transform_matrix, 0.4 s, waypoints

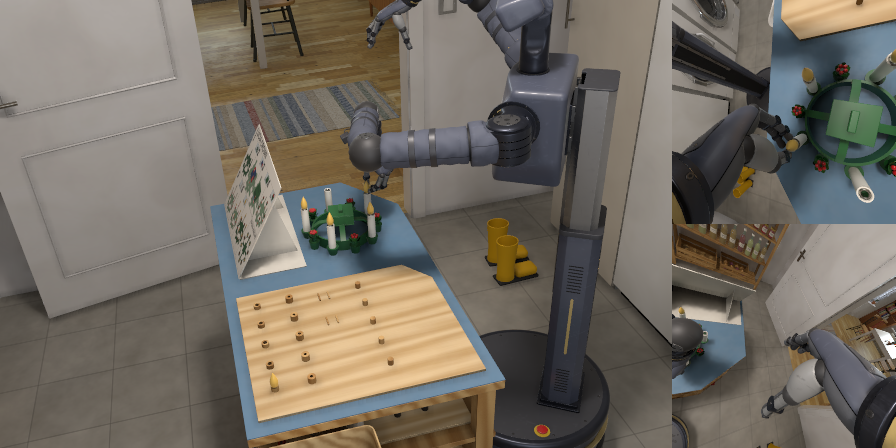R 481 -167 481, 0 0 -100, 100 0 0, 96, tips 15 -12 123, 21 106 124, 4 106 125, -13 107 122, -28 104 102. L 493 38 121, 42 -14 -90, 85 -30 44, 7, tips 10 -36 123, 24 -60 126, 6 -55 124, -10 -43 56, -22 -41 51. Base. Camera -154 1746 1161, 35 -77 -54, -93 -36 -8
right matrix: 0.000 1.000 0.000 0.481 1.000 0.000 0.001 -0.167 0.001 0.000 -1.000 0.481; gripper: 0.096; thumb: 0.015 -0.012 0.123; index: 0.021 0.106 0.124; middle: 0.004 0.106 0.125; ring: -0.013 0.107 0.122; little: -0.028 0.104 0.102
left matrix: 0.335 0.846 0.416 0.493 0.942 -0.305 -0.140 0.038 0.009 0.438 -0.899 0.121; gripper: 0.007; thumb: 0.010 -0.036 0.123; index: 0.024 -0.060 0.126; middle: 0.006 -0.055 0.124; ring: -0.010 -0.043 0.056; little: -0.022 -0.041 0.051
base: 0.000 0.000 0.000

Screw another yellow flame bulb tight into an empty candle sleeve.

right matrix: 0.000 1.000 0.000 0.481 1.000 0.000 0.000 -0.167 0.000 0.000 -1.000 0.481
left matrix: 0.334 0.846 0.416 0.494 0.943 -0.303 -0.140 0.038 0.008 0.439 -0.898 0.121; gripper: 0.015; thumb: 0.010 -0.031 0.123; index: 0.024 -0.065 0.126; middle: 0.006 -0.060 0.123; little: -0.021 -0.041 0.051
